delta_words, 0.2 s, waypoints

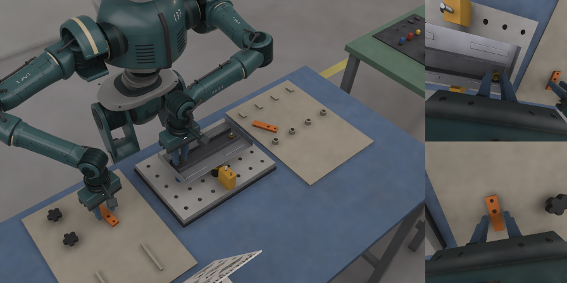R -278 1088 762, 0 100 0, -67 -1 -74, 35. L -68 997 888, -2 100 0, -78 -2 -62, 19. Base. Camera 1971, 2 72 69, 100 -3 0

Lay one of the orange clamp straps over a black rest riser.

R down 14 tipaway 0 close 35 L down 20 tipaway 0 close 19 B500500500
